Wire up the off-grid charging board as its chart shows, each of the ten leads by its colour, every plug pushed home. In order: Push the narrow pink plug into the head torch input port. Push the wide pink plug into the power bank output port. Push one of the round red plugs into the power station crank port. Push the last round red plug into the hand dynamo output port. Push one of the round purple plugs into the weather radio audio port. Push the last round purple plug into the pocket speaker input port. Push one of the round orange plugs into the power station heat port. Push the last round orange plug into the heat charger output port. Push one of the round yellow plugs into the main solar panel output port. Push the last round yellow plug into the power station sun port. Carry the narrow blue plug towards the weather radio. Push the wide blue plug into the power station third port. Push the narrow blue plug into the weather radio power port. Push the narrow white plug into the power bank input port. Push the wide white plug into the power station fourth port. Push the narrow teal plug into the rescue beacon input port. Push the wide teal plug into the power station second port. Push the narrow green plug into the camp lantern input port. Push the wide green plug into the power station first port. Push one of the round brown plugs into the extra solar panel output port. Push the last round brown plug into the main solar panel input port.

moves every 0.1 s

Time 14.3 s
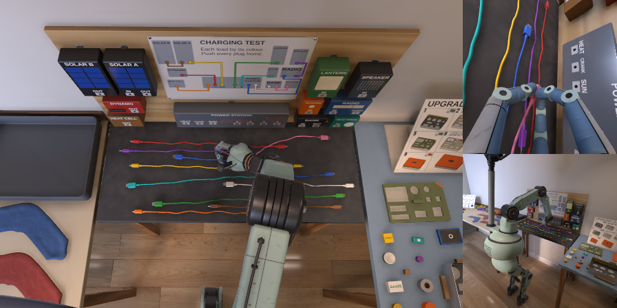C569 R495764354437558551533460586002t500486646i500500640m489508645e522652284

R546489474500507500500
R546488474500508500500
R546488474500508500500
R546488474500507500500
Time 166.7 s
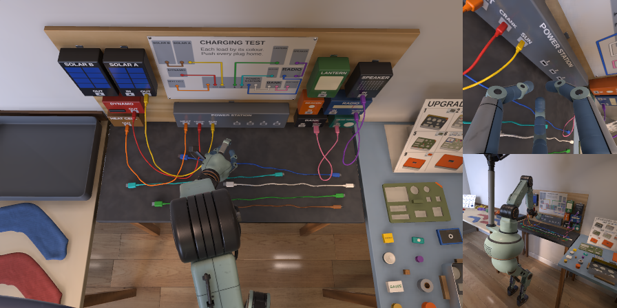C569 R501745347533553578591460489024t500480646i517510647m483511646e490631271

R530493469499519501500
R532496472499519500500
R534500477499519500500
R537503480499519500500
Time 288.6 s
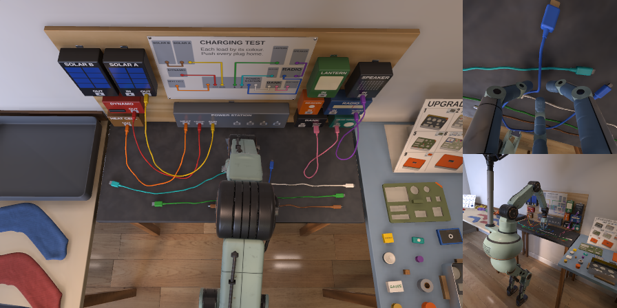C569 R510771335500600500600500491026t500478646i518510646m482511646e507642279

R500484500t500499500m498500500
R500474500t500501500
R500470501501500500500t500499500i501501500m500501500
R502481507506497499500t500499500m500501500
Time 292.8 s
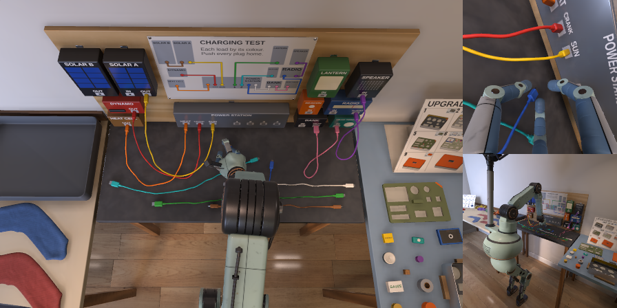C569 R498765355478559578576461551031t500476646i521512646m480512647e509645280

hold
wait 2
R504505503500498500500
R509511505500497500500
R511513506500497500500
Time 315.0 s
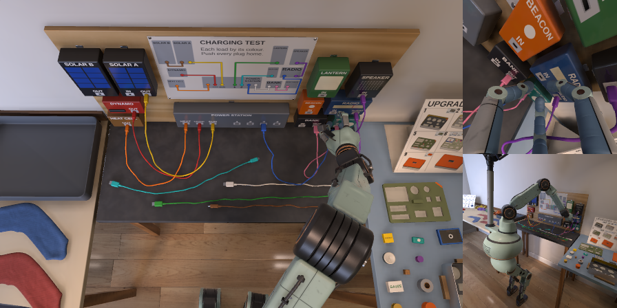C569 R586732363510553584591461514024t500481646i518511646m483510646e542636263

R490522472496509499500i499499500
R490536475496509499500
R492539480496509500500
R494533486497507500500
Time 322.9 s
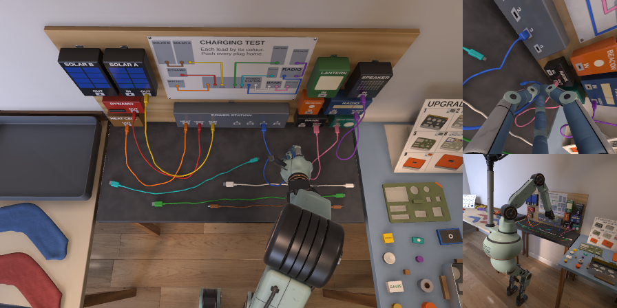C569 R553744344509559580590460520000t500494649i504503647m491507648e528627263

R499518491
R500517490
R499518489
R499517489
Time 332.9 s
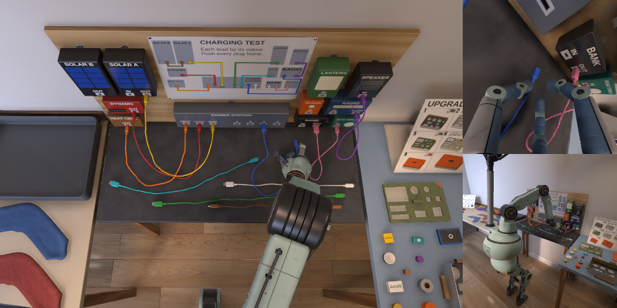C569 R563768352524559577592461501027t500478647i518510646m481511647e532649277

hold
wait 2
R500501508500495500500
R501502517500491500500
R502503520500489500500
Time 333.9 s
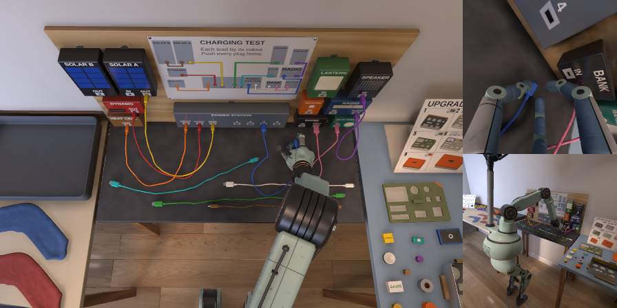C569 R563770363508559580590460520027t500478647i519510646m481511647e537656279

R500509503
R500508501
R500508501t500506500i496498500m505497500
R500506501t500512500i490494500m510494500
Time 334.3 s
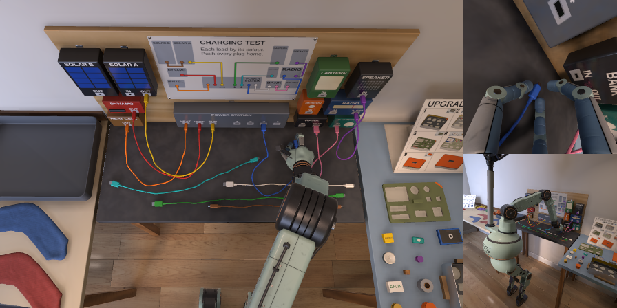C569 R563773364507559580589460521026t500480647i519511646m482511647e538659280

hold
R501503500t500502500i496498500m502498500
R501503500t500502499m503496498
Rt500505498i497498498m507493496
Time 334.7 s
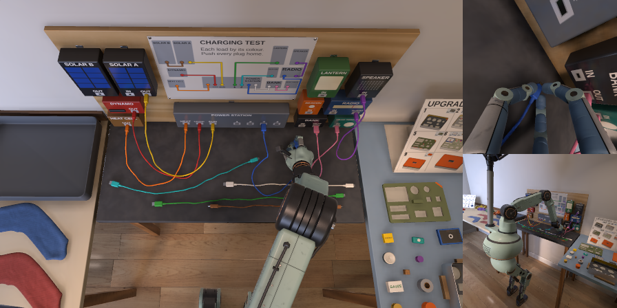C569 R563774364507559581589460521013t500486647i511507646m487510648e538660280

Rt500509496i492495495m511491494
R500503500t500510495i490494494m513490492
hold
Ri497498498m511488493
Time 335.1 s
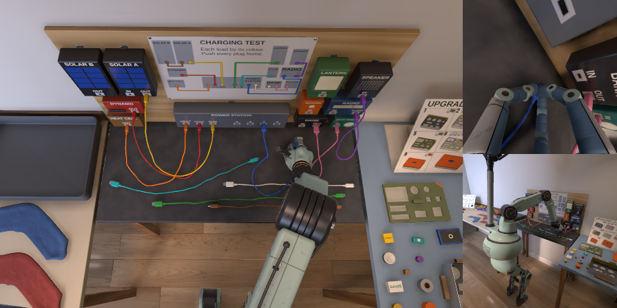C569 R563774365507559581589461521004t500489646i503502642m490511647e538660280

Rm509487493
hold
hold
R501500500t500508497m508487494
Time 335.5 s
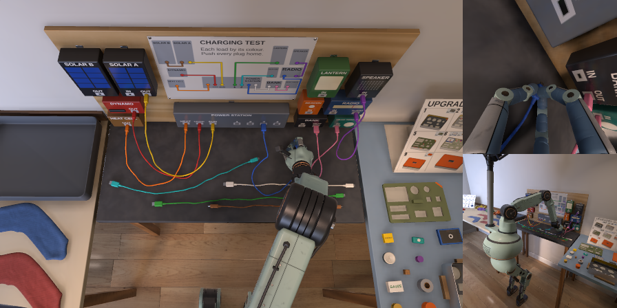C569 R563774365507559581589461521004t500489646i503502641m490511647e538660280

R501498500t500507497i500500501m507487494
R501494500
R500490500t500506497i503502502m504490496
R500487500t500504498i505503502m502492498
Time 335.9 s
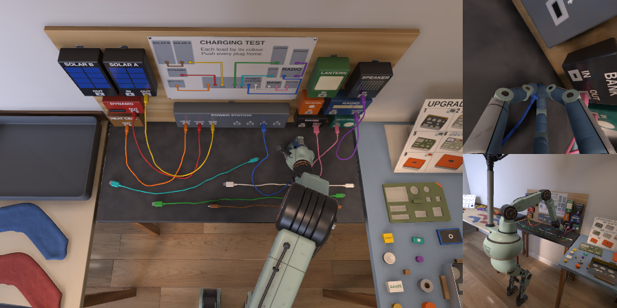C569 R563773364507559580589461521005t500487647i503502642m489510647e537658279

R500487500i505503502
R500490500
R500493500
hold
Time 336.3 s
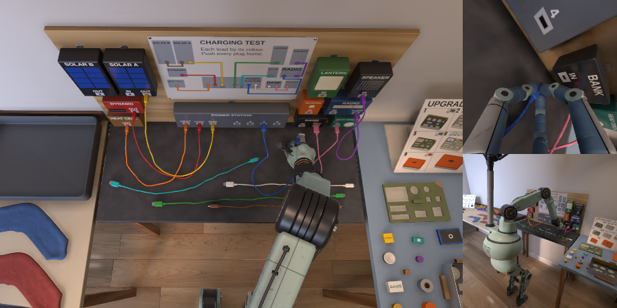C569 R563768364507559580589460521010t500486647i508505644m487509647e537654278

hold
hold
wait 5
R500490500
R501480500500500499500
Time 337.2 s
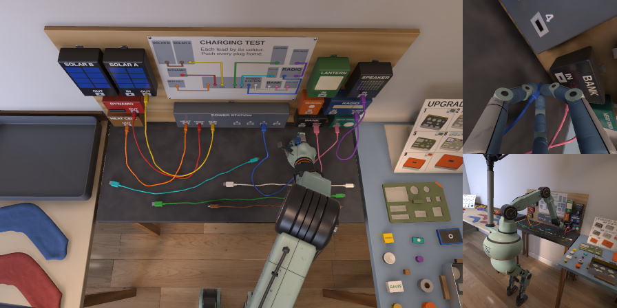C569 R563765365507559580589460521010t500486647i508505644m487509647e537653278

R505473499
R509469498500500499500
R516464497500500498500
R522460496
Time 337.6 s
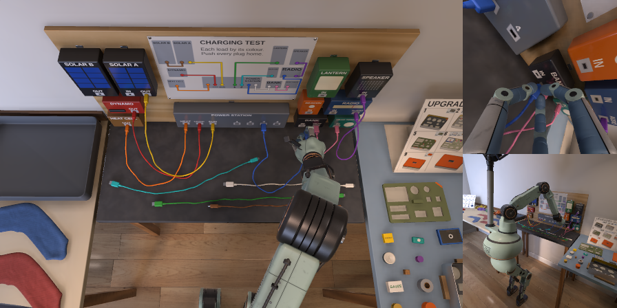C569 R567752364509559581588458521010t500486647i508505644m487509647e536643272

R526461496500499499500
R528463496500499498500
R528468496
R527473497500500499500
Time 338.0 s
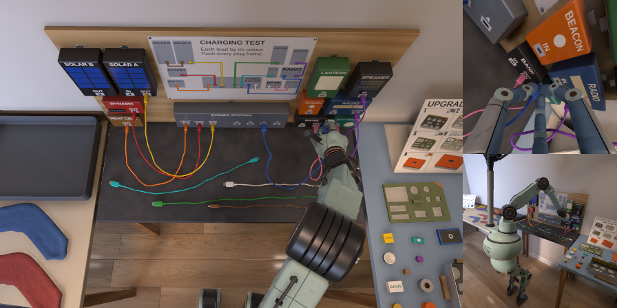C569 R579736362509558581587456522010t500486647i508505644m487509647e538635265

R520484504501500499500
R513493512501500498500m506495497
R506500515
R501503514
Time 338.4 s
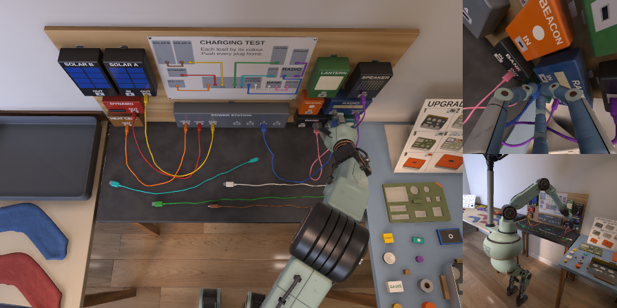C569 R585732366510558581587455521010t500487647i508505644m488509647e540636264

R500503509
R500501504
R500500502
hold
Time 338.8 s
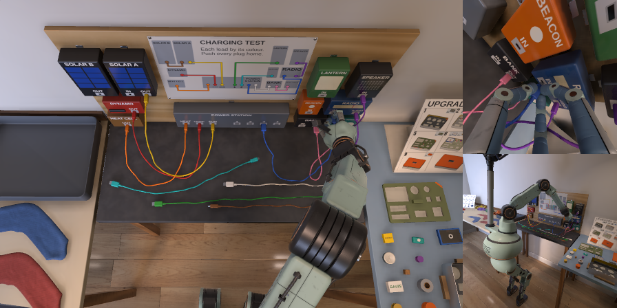C569 R585733368510558581587455521010t500487647i508505644m488509647e541638266

hold
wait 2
R501501502500500502500
R502501504501500504500
R502502504
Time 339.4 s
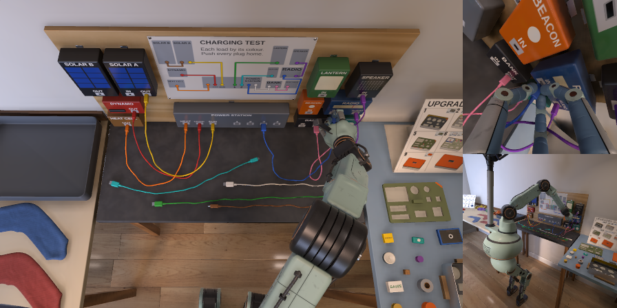C569 R586733369509557581588457521010t500487647i508505644m488509647e541639266

R502503503
R502503503
R501502502
R501501503
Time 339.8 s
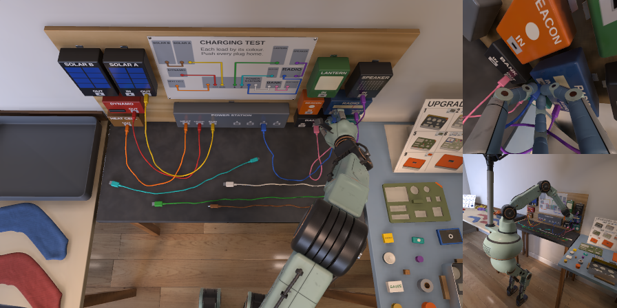C569 R587734370508557581588457521010t500487647i508505644m488509647e542640267

R500500504t500506498i499499500m506494497
Rt500506497i498499499m507494496
Rt500507497m508493496
Ri497498499m509493495
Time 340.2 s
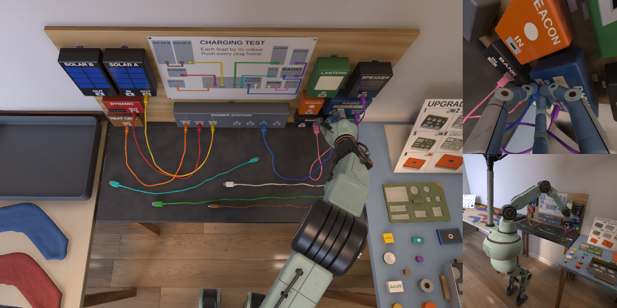C569 R587734370509557581588457521008t500487647i507504644m488510647e542641267

Rt500508497i497498499m509492495
hold
hold
R499500501m509491495
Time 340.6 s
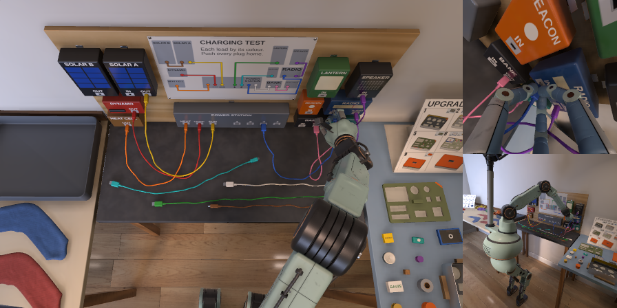C569 R587734370508557581588457521006t500488647i504502643m489510647e542641267

R499500500
R500500499
hold
R500500501t500507497m508492496
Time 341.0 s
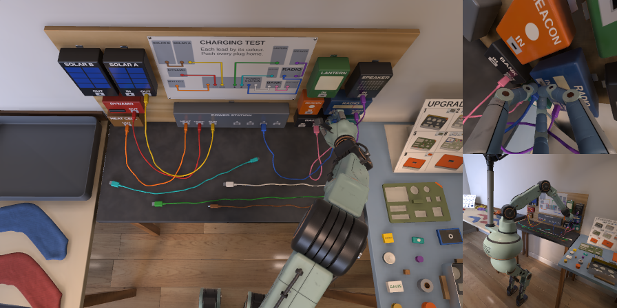C569 R587734370508557581588457521005t500488647i504502643m489510647e542640267

R499500502t500505498i503502502m505493497
R499500503
Ri502501501
R500501503t500507497i500500499m507492496
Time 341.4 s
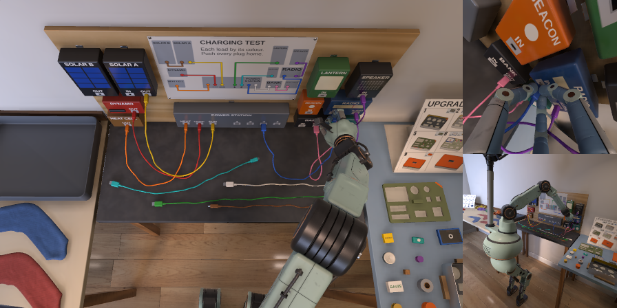C569 R586734370509557581588457521008t500487647i507504644m489510647e542640267

Ri498499499m508492496
Rt500508496m509491495
Ri497499499
Ri498499499
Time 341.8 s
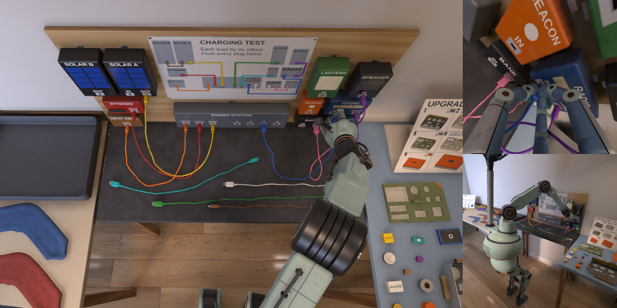C569 R587734370509557581588457521006t500488647i505503643m489510647e542640267

R500500500
R499500497
R499500494500503500500
R499500490500507500500t500506498i502501501m506492496
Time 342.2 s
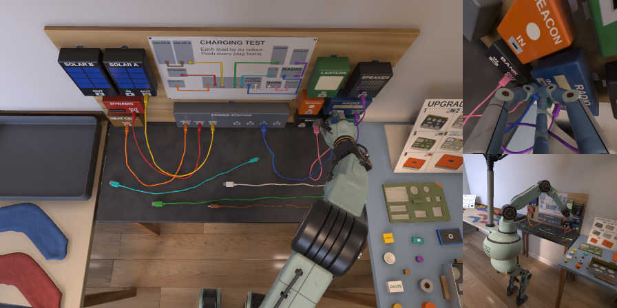C569 R586734369510557581588458519005t500488647i504502643m490511647e541639267

R499500485500509501500t500505498i504502502m504493497
R498501481500511501500
R496500480500511500500i502501501
R493501480500511500500
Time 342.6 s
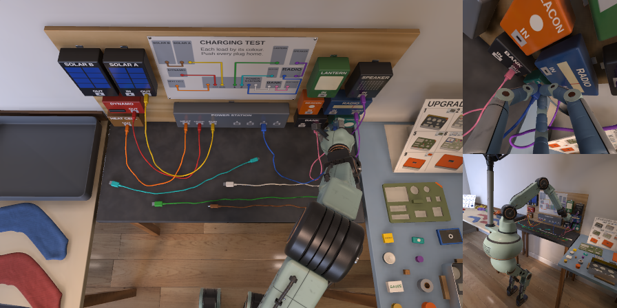C569 R586734361522557579591458505008t500487647i507504644m489511647e537634264

R486502477500513500500
R480503474499515500500
R474504472499516501500
R469505470500517501500t500506497i499499499m506492496
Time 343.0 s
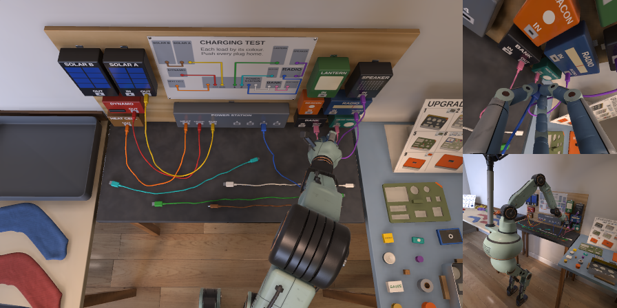C569 R578735350537557573590459486008t500487647i507504644m489511647e529627262

R469506469500518500500t500507497i498499499m507491496
R472507469499519500500i497498498m508491495
R478511468499519500500t500508497m508490495
R487515467500519500500t500509496i498499499m508490495
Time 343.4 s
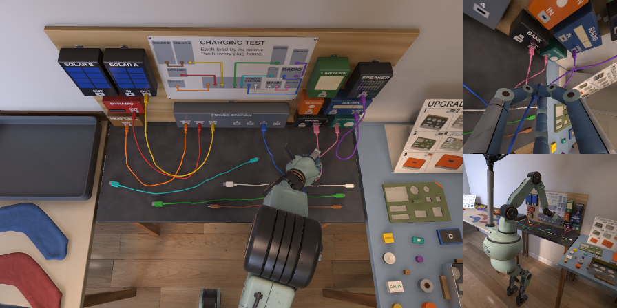C569 R566738336555558560583459463006t500488647i505503643m490511647e519624262

R497520467500519500500
R507522470500518500500
R516522476500518501500
R523521485500518501500
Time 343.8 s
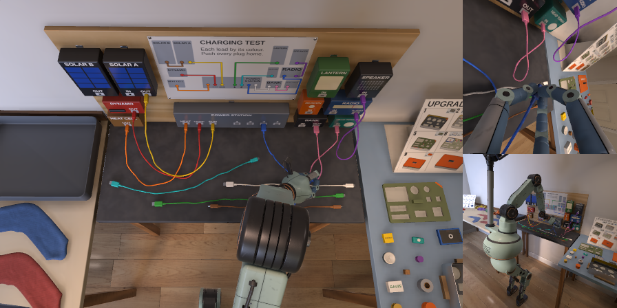C569 R569747323569558543571459442005t500488647i504502643m490511647e517629267

R532519494500519500500
R537517501500518500500
R539517503500518500500
R537516504500517500500
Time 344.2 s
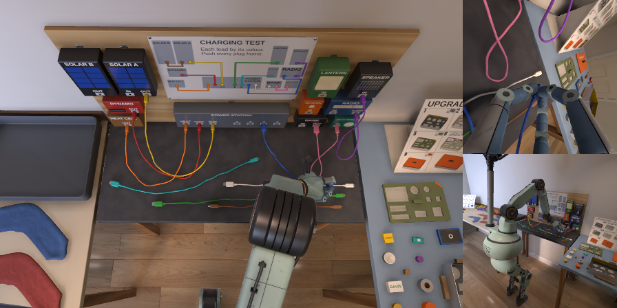C569 R582754321577558526555460427005t500488647i504502643m491511647e523639274

R529513504500514500500
R519511503500510500500
R511511502500508500500t500508496i501500500m506490495
R505512501500507500500t500505497i503502502m503491497
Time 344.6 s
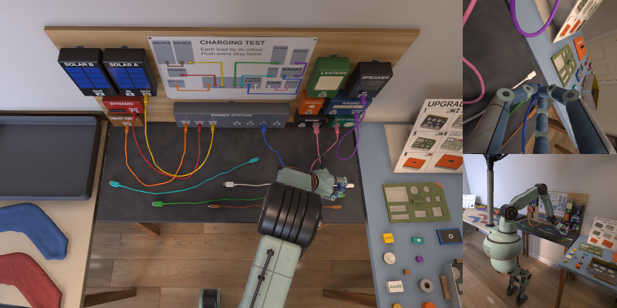C569 R594761321581559509538459417005t500488647i504502643m491511647e527647278

R501511501500507500500
R500509501500505500500
R499507500500503500500
R500503500
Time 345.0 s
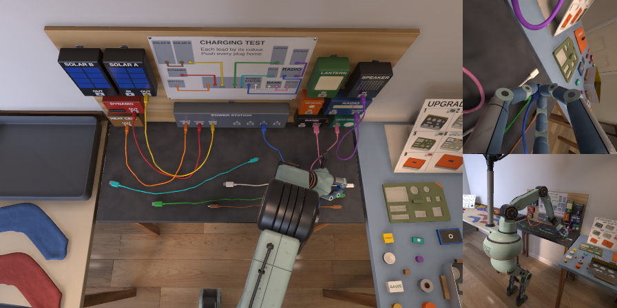C569 R595765321581559502532459414007t500487647i506504644m490510647e527652280

R500501500500501500500
hold
hold
hold
hold
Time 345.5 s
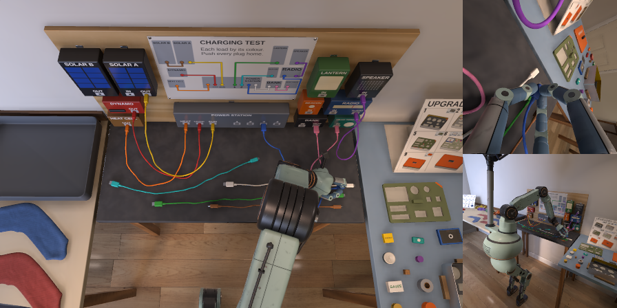C569 R595765321581559502531459414008t500487647i507504644m490510647e527653281

R507501502
R515502504500501500500
R518502505
R518502505501501500500
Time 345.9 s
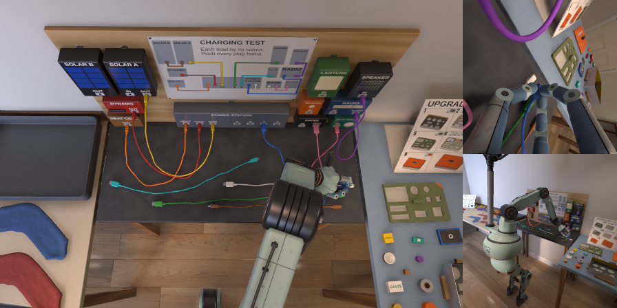C569 R601766323581559500530459414008t500487647i507504644m490510647e530655281

R518502505501501500500
R517502505500501500500
R514504504t500506498m503493498
R509507502i501500500
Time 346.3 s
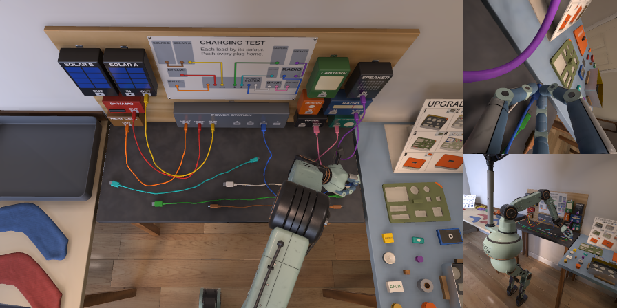C569 R607767325581559499529460413008t500487647i507504644m489510648e534658281

R505508501
R503506501m504493497
R501506500
R500506500
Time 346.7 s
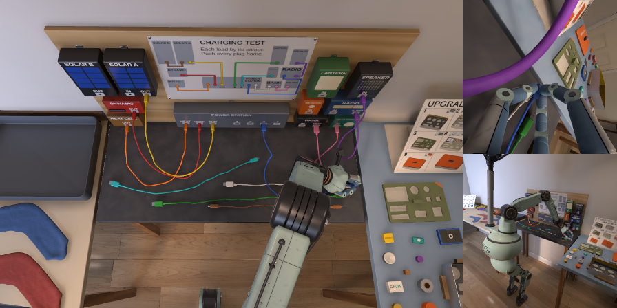C569 R608770325581559500529460413008t500487648i507504644m489510648e535661282

R500504500
R500503500
R500502500m505494497
R500502500
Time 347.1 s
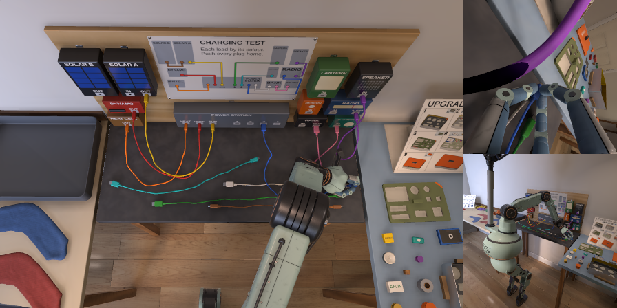C569 R608772325581559500529460413008t500487648i507504644m489510648e535662282

R500503500
R500503500
hold
R500502500
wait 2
R500500500
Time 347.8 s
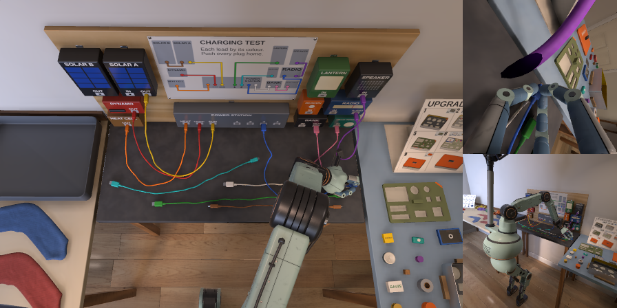C569 R608772325581558500529460413008t500488647i507504644m490512648e535663282

hold
hold
hold
R500500500
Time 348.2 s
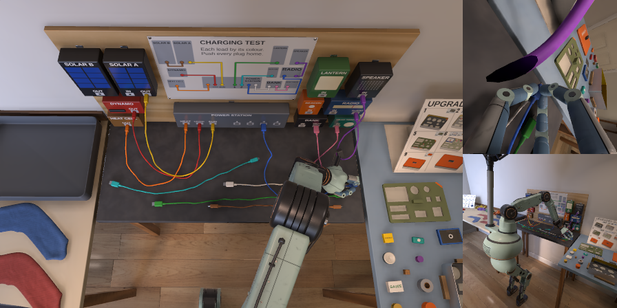C569 R608772325581559500529460413008t500488647i507504644m489512648e535663282

hold
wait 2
Rt500503499m503494498
R500501500t500501499m501498499
R500502500t500499500i501501500m499501500
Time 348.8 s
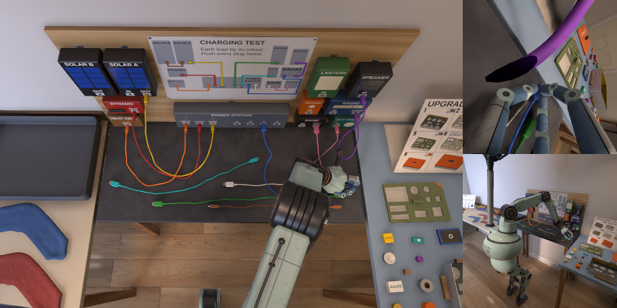C569 R608772325581559500529460413009t500488647i507504644m489512648e535663282

Rt500497500i502501500m497501500
hold
Rm498500500
hold
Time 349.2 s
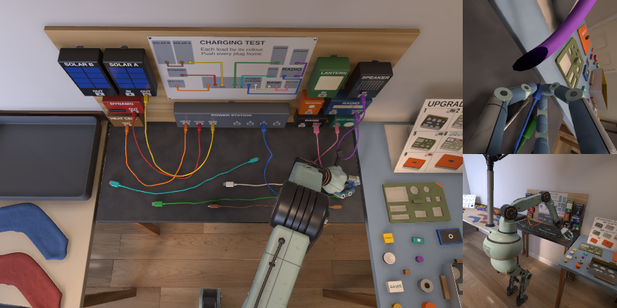C569 R608772325581559500529460413013t500485647i509505644m487513648e535663282

hold
R500499500
hold
hold
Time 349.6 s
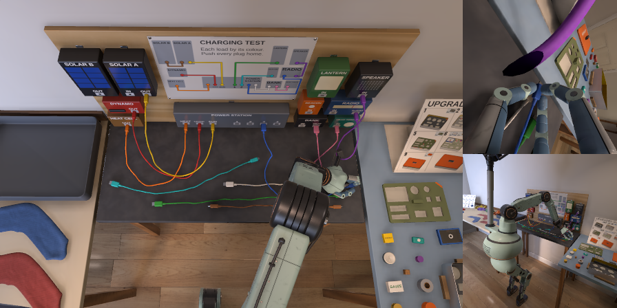C569 R608772325581559500529460413013t500485647i509505644m487513648e535663282

Ri501501501m501498500
Rt500507499i499500502m505492499
hold
Rt500502499i498499501m501496498
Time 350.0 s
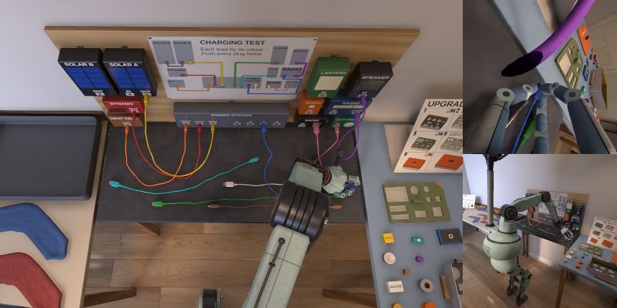C569 R608772325581559500529460413010t500487648i509505646m488511649e535663282

Ri496498500m500496498
Ri496497500
Ri496497500
Rt500505498i498498498m505495497
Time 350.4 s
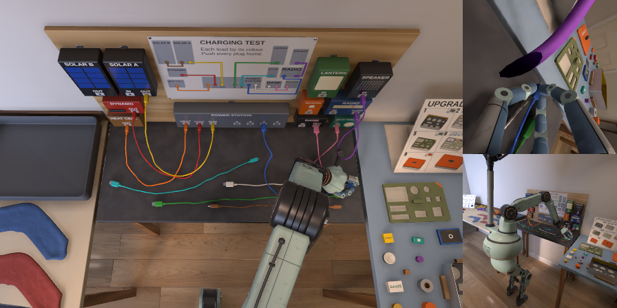C569 R608772325581559500529460413009t500486647i506503647m487510647e535663282

Rt500509496i494497495m509493495
Rt500512495i491495493m513491493
Rt500508496i496498497m509493495
Ri497498498
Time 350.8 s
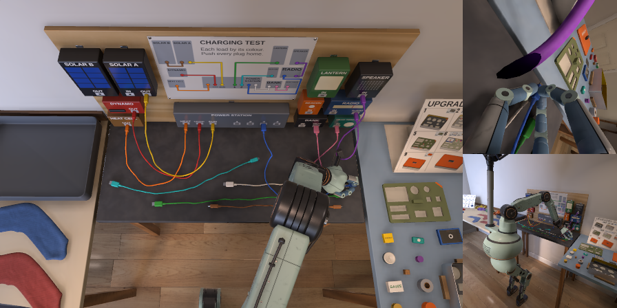C569 R608772325581559500529460413006t500487647i504502645m488510647e535663282

hold
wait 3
Ri497499499m507492496
hold
hold
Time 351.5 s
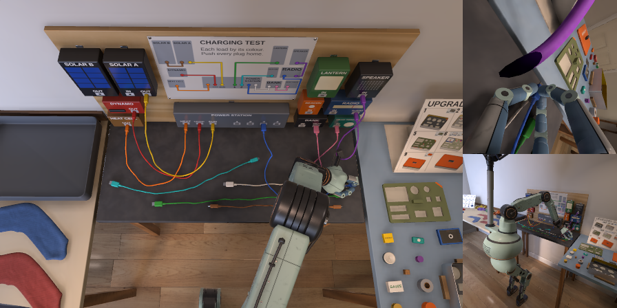C569 R608772325581559500529460413006t500487647i504503645m488510647e535663282

hold
Rt500505498i498499499m506494497
Rt500502499i500500499m502498499
Rt500499500i501501500m499501500
Rt500497500i503502500m497502500
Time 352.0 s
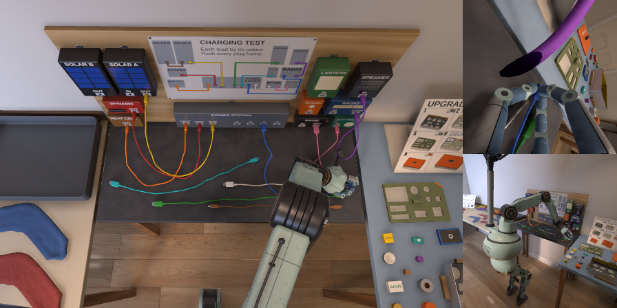C569 R608772325581559500529460413008t500486647i505503645m487511647e535663282

hold
hold
Ri505503501m500498500
Ri505503501m502497499
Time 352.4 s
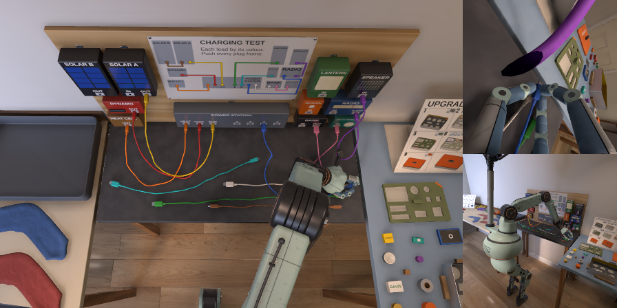C569 R608772325581559500529460413013t500484647i507504645m485512647e535663282

Rt500501499i505503501m502497499
R500501500
Rm501498500
R500501501t500501500
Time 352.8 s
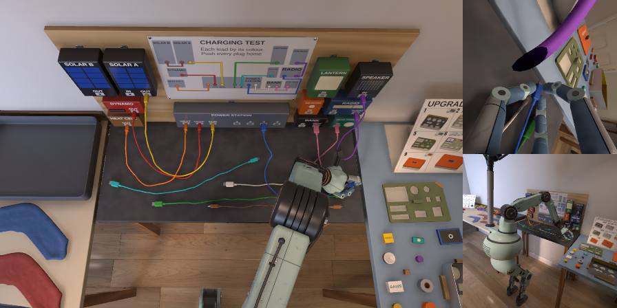C569 R608772325581559500529460413015t500484646i512507646m486510647e535663282

R500502501m501497500
hold
hold
Ri497498501
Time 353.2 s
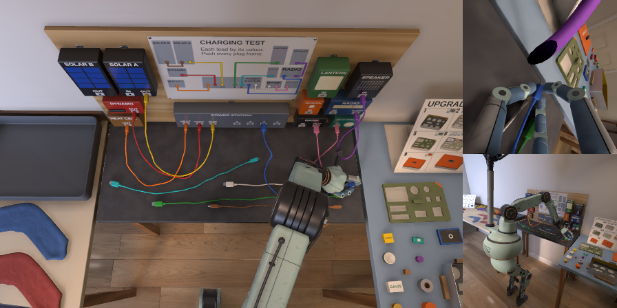C569 R608773325581559500529460413015t500484647i513508646m487509647e535664282

hold
Ri496497500
Ri495497500
Ri495497500
